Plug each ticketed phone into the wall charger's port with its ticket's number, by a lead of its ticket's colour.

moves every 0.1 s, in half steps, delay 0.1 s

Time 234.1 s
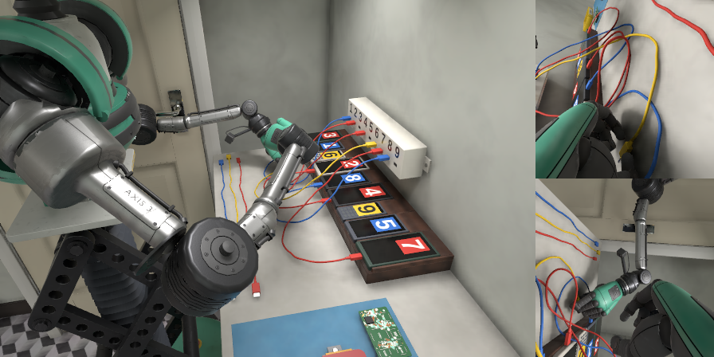C532 R512601450542557571421485559011t515528625i515565625m506544574r490540566l478539559e482578325 L508643492539590518460499591009t518471606i518436608m506457574r490460565l478460558e401598491

L500496500r500499501l500501501
L499484499
L499470499499500504500
L496460499495500512500
L496456499492500517500
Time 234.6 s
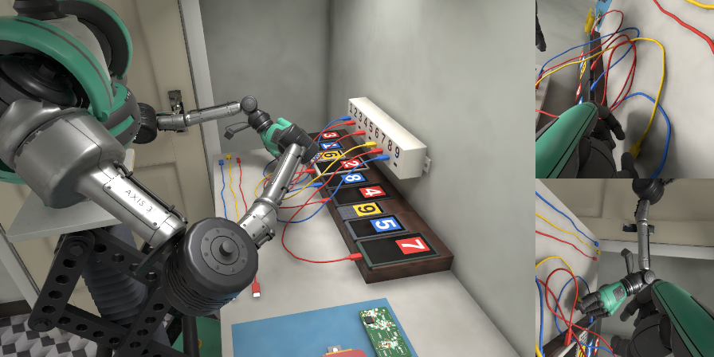C532 R512601450542557571421485559011t515528625i515565625m506544574r490540566l478539559e482578325 L508639492537591518460499591009t518470606i518436608m506456575r490460566l478461559e401597491

L496462499492500517500
L496472499495500514500
L496486499498500509500
L499496499
hold
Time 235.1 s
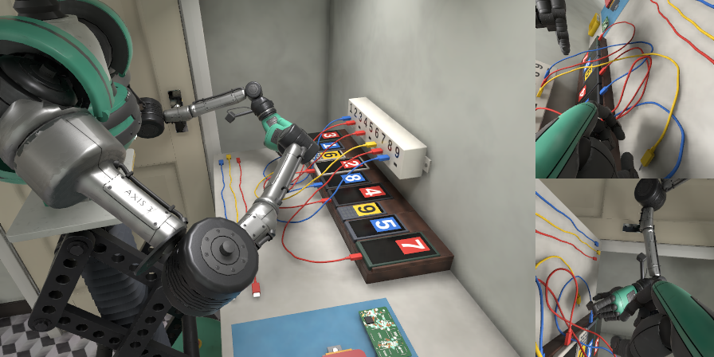C532 R512602450542557571421485559011t515528625i515565625m506544574r490540566l478539559e482578325 L506632491527595514460498591009t518470606i518436608m506456575r490460566l478461559e406595495

hold
hold
hold
hold
hold
